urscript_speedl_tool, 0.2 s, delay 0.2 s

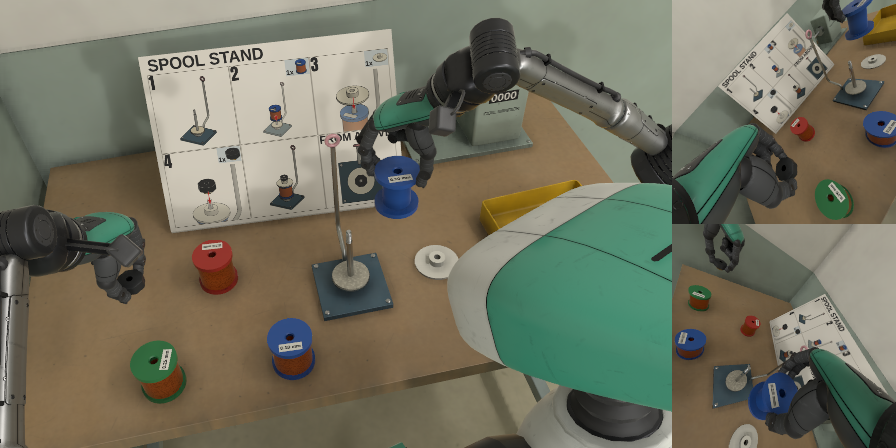R 56 569 648, 0 100 0, -88 0 47, 54, tips 16 12 125, 24 81 125, 6 82 125, -10 42 56, -22 42 51. L -289 608 500, 1 100 1, -19 1 -98, 15, tips 14 -26 124, 15 -66 125, 6 -45 62, -10 -43 56, -22 -42 51. Base. Camera 795, -3 72 69, 100 5 0

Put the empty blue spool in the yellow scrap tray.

speedl(in_tool([-0.119, -0.114, 0.052, -0.04, 0.00, 0.27]), a=5) # right
rq_move(149) # right
set_thumb([0.000, 0.000, 0.000]) # right
set_index([0.000, 0.000, 0.000]) # right
set_middle([0.000, 0.000, 0.000]) # right
set_ring([0.000, 0.000, 0.000]) # right
set_little([0.000, 0.000, 0.000]) # right
speedl(in_tool([0.000, 0.000, 0.000, 0.00, 0.00, 0.00]), a=5) # left
rq_move(254) # left
set_thumb([0.000, 0.000, 0.000]) # left
set_index([0.000, 0.000, 0.000]) # left
set_middle([0.000, 0.000, 0.000]) # left
set_ring([0.000, 0.000, 0.000]) # left
set_little([0.000, 0.000, 0.000]) # left
set_base([0.000, 0.000, 0.00])
